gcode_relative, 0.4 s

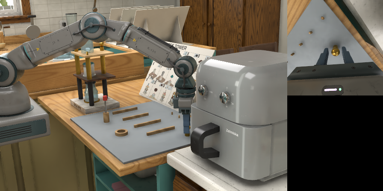R 586 -423 928, 0 -1 -100, -62 -78 0, 39. Base. Camera -154 -1482 1422, 46 85 -27, 87 -48 -5

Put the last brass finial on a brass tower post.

G91 G1 X0.5 Y0.2 Z0.2 A0.0 B0.0 C0.0 S0.5
